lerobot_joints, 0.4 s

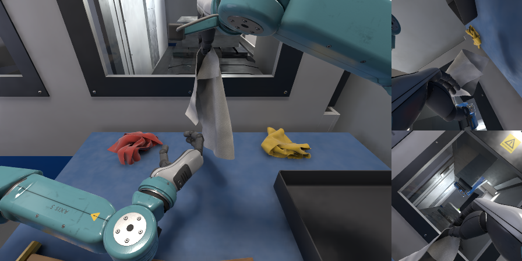R joints 117 20 -72 100 37 -82 67, 634 -19 388, 61 9 -79, 78 12 62, 0, tips 15 39 126, 21 48 125, 6 50 125. L joints 93 28 -103 132 -23 -88 23, 541 44 187, 95 29 -12, -31 91 -26, 44, tips 15 -17 124, 22 -76 125, 4 -76 125. Torso joints 200. Base. Head 0 36. Camera 203 0 469, 81 0 -58, 0 -100 0
{"right_j1.pos": 117.1, "right_j2.pos": 20.4, "right_j3.pos": -72.1, "right_j4.pos": 99.5, "right_j5.pos": 36.5, "right_j6.pos": -81.9, "right_j7.pos": 67.3, "right_grip.pos": 0, "right_thumb_x.pos": 14.6, "right_thumb_y.pos": 38.9, "right_thumb_z.pos": 125.5, "right_index_x.pos": 20.7, "right_index_y.pos": 48.1, "right_index_z.pos": 124.9, "right_middle_x.pos": 6.1, "right_middle_y.pos": 49.5, "right_middle_z.pos": 124.5, "left_j1.pos": 92.6, "left_j2.pos": 28.3, "left_j3.pos": -102.9, "left_j4.pos": 132.3, "left_j5.pos": -22.8, "left_j6.pos": -87.9, "left_j7.pos": 23.1, "left_grip.pos": 46, "left_thumb_x.pos": 15.1, "left_thumb_y.pos": -17.2, "left_thumb_z.pos": 124.1, "left_index_x.pos": 21.5, "left_index_y.pos": -76.1, "left_index_z.pos": 124.9, "left_middle_x.pos": 4.2, "left_middle_y.pos": -76.1, "left_middle_z.pos": 125.3, "t1.pos": 199.7, "forward.pos": 0.0, "left.pos": 0.0, "turn_left.pos": 0.0, "pan.pos": -0.1, "tilt.pos": 35.6}

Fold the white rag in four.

{"right_j1.pos": 118.0, "right_j2.pos": 18.5, "right_j3.pos": -72.8, "right_j4.pos": 97.3, "right_j5.pos": 35.4, "right_j6.pos": -84.8, "right_j7.pos": 68.7, "right_grip.pos": 0, "right_thumb_x.pos": 18.4, "right_thumb_y.pos": 73.0, "right_thumb_z.pos": 109.7, "right_index_x.pos": 19.1, "right_index_y.pos": 29.0, "right_index_z.pos": 115.2, "right_middle_x.pos": 5.2, "right_middle_y.pos": 40.8, "right_middle_z.pos": 119.6, "left_j1.pos": 94.4, "left_j2.pos": 19.2, "left_j3.pos": -109.8, "left_j4.pos": 125.3, "left_j5.pos": -29.2, "left_j6.pos": -91.3, "left_j7.pos": 13.7, "left_grip.pos": 46, "left_thumb_x.pos": 15.2, "left_thumb_y.pos": -17.0, "left_thumb_z.pos": 124.1, "left_index_x.pos": 21.5, "left_index_y.pos": -76.2, "left_index_z.pos": 124.9, "left_middle_x.pos": 4.2, "left_middle_y.pos": -76.1, "left_middle_z.pos": 125.3, "t1.pos": 199.9, "forward.pos": 0.0, "left.pos": 0.0, "turn_left.pos": 0.0, "pan.pos": -0.1, "tilt.pos": 35.6}
